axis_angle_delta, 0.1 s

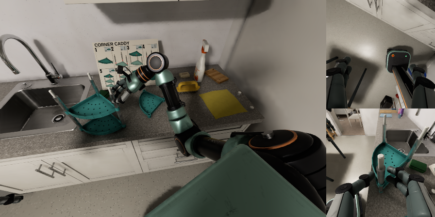R 567 -80 220, 30 75 -59, 94 -35 4, 25, tips 0 -21 145, 12 22 147, -12 20 146. L 380 352 159, 0 0 -100, 0 -100 0, 126, tips 0 75 145, 12 -74 147, -12 -74 147. Base. Head -32 48. Camera 121 -40 594, 57 -35 -74, -53 -85 0

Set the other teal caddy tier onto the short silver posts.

right position: -0.2 -0.5 0.5; gripper: 1.9; thumb: 0.0 0.4 -0.1; index: 0.0 -0.5 -0.1; middle: 0.0 -0.3 0.0
left position: 0.0 0.0 0.0
base: 0.0 0.0 0.0
head: 0.1 0.0
